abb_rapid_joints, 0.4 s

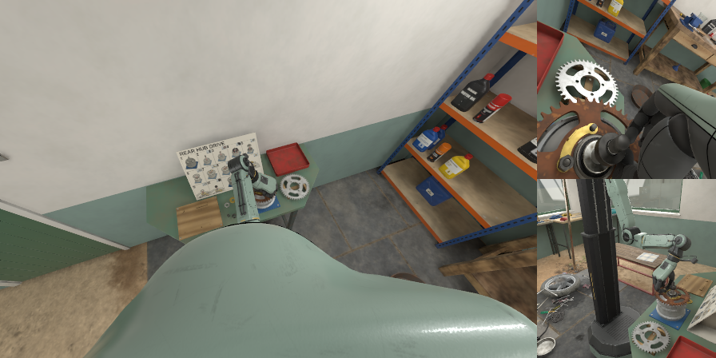R joints 1 15 86 -32 -109 100, 546 -111 145, 3 9 -100, -33 -94 -9, 0, tips 22 41 130, 24 69 131, 8 52 90, -13 49 80. Torso joints 826. Base. Head -14 58. Camera 97 -16 993, 52 -13 -84, -24 -97 0
MoveAbsJ [1.1,14.6,86.3,-32.0,-108.8,99.5], vmax, fine, tool0;
g_MoveTo 0.2;
Set_thumb [22.2,41.2,129.7];
Set_index [24.3,68.8,131.2];
Set_middle [8.2,52.3,89.8];
Set_ring [-13.0,48.5,79.9];
Set_torso [826.4];
Set_base [0.0,0.0,0.0];
Set_head [-13.9,57.7];

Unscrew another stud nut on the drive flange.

MoveAbsJ [1.6,9.3,93.5,-32.2,-99.1,80.1], vmax, fine, tool0;
g_MoveTo 0.4;
Set_thumb [23.1,50.4,123.9];
Set_index [25.4,62.0,127.1];
Set_middle [8.2,51.3,85.8];
Set_ring [-13.0,48.5,75.9];
